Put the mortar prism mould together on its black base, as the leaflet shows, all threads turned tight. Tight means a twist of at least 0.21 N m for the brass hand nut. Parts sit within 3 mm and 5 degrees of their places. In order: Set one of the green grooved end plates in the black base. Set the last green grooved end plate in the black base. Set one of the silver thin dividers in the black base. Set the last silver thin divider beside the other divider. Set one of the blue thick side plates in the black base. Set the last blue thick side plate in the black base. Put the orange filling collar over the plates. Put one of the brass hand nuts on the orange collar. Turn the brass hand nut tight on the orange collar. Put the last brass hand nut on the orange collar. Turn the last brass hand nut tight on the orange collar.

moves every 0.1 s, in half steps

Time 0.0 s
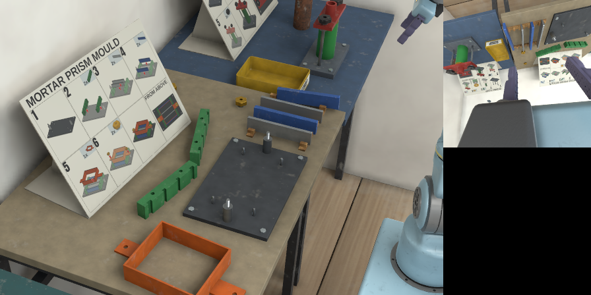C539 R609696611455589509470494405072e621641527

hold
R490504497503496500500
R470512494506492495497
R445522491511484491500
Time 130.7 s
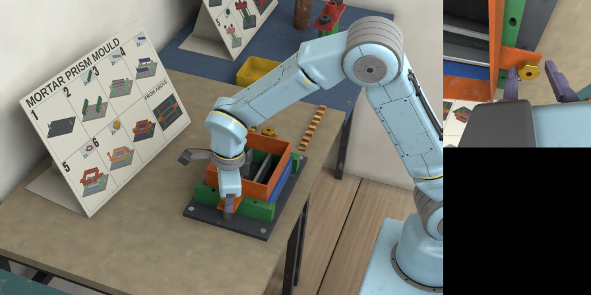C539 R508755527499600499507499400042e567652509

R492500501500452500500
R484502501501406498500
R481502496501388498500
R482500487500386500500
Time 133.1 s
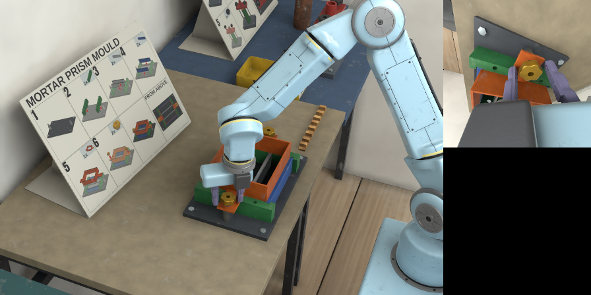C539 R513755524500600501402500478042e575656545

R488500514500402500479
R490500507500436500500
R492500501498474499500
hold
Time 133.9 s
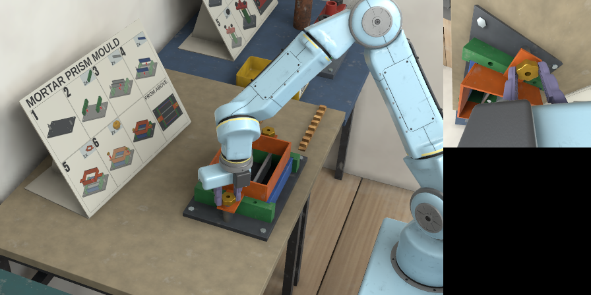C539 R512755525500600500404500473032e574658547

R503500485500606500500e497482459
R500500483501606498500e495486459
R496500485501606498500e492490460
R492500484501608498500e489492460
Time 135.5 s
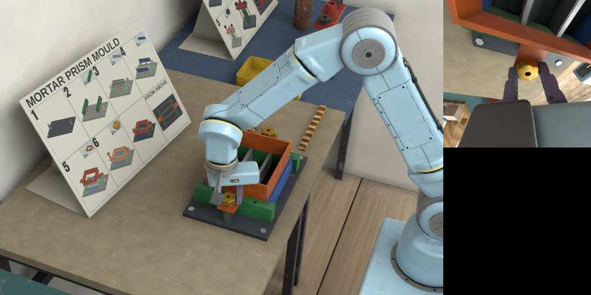C539 R504755522500600499600500501032e567653519

R502500518501616498500
R504500518503616500500
R510500517503616500500
R512500514500614500500
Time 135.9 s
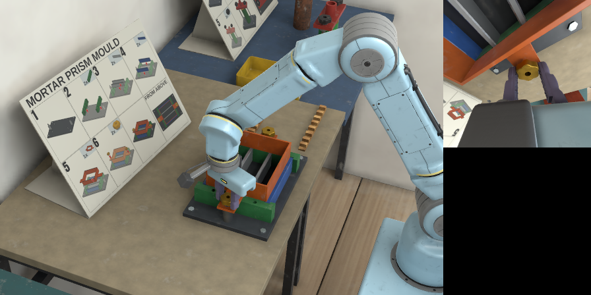C539 R505755525499600499563500422032e567653513

R515500510502614501500
R517500507502602501510e505496479
R511500505502564501500
R506500502500522500500
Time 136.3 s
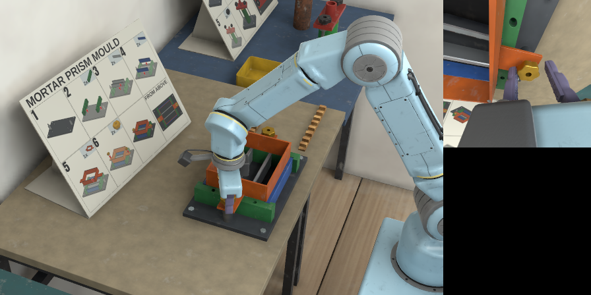C539 R508755527499600500508500400042e567652509

hold
hold
hold
hold
R492500501501454498500
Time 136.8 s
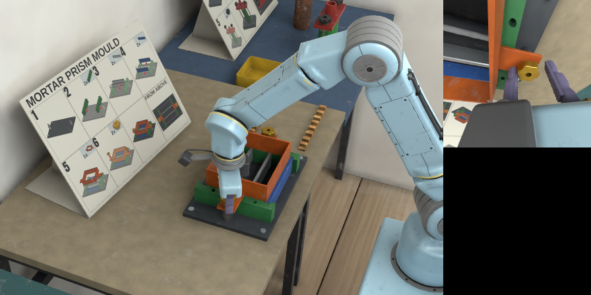C539 R507755527499600500512500401042e567652509

R483500503501406498500
R481500499500388500500
R484500488498384499500
R487502481498384499500
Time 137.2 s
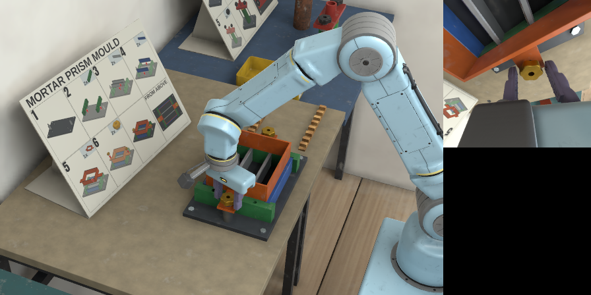C539 R504755525500600499583500445042e566653514

R491502481500386500500
R497500480500386500500
R501500478498386499500
R505500479498382499500
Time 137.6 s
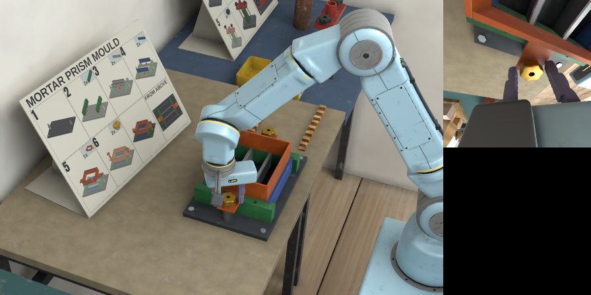C539 R503755521500600499598500519042e566654519

R510500483500384500500e509500529
R513500485500386500500
R516500487500386500500
R519500491500386500500
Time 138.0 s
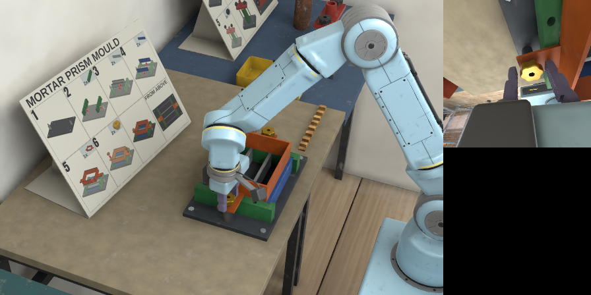C539 R506755518501600500537500593042e568654525

R520500497500388500500
R520500502500390500500
R519500504500392500500
R519500508498392499500
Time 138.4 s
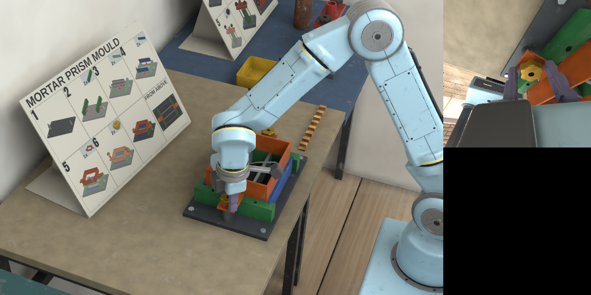C539 R511755518501600501455500589042e571653530

R515500513498392499500
R511500515500396500500e513506541
R508500516499396502500
R506500519499394502500
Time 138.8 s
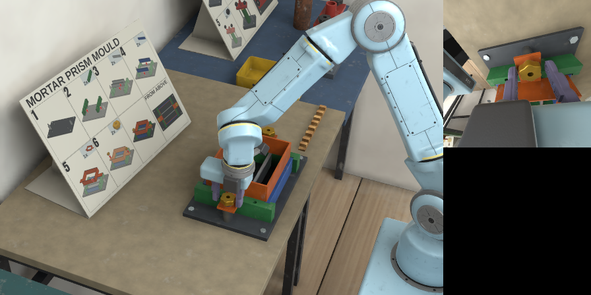C539 R513755522500600501404500528042e574655539

R503500520500394500500
R497500518500396500500
R491502516498396499500
R488500514500400500479e496528551
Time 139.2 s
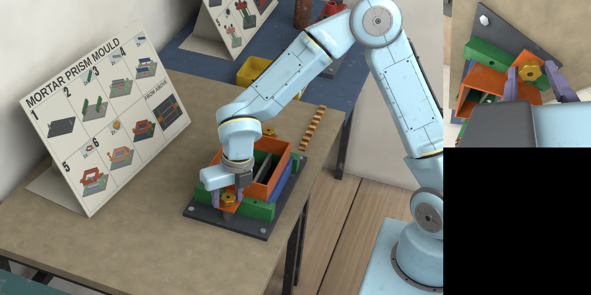C539 R512755526500600501413500451042e575658548

R490500507500436500500e497524539
R494500501500476500500
hold
hold
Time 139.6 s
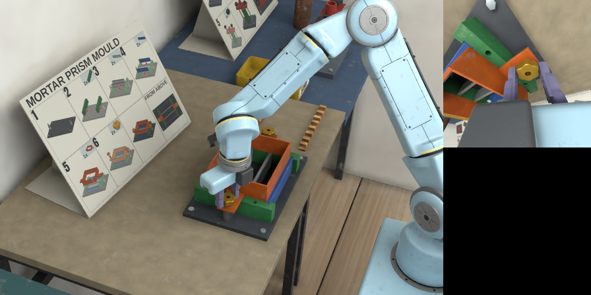C539 R511755526499600501425500434032e574661553

R505502493500544500500
R508502489500588500500
R506502487500602500500
R503502485500606500500
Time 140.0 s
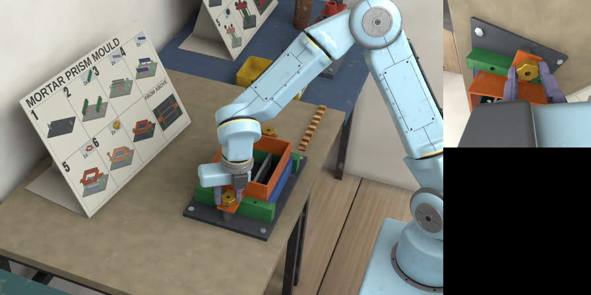C539 R512755524500600501400500490032e574658547

R499502484500608500500
R496502485500606500500
R492502484501606498500
R489502487501606498500e488494469
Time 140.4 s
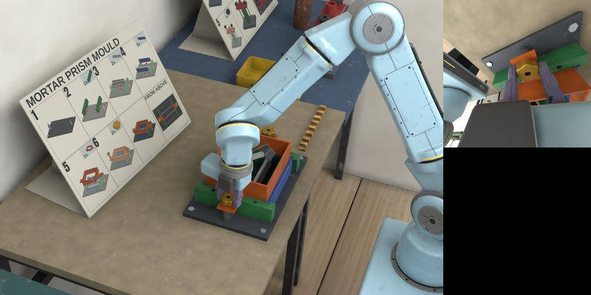C539 R512755521501600501425500566032e573655538

R486502488500606500500e487496474
R484502491500608500500
R482502494500606500500
R480502498500608500500
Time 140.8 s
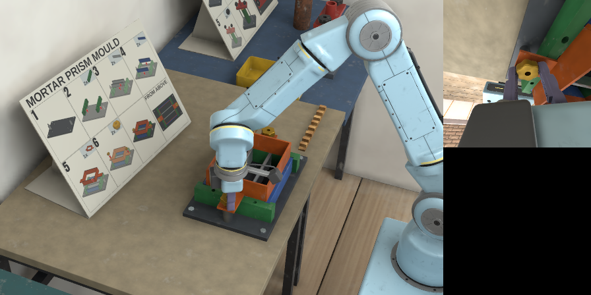C539 R509755519501600500496500600032e571654531

R482502502500606500500
R481502506502606501500
R483502510502604501500
R486502512502606501500
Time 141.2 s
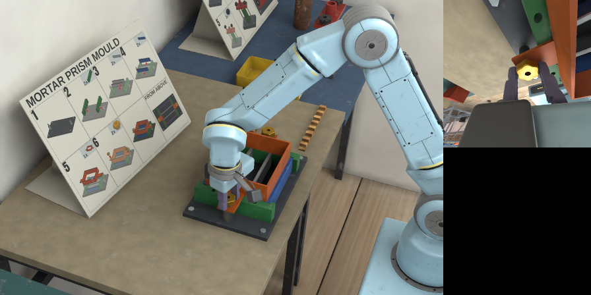C539 R506755519501600499570500572032e568653525

R490502515502608501500e493502483
R494502518503608500500
R499502519501608498500
R502502518501606498500
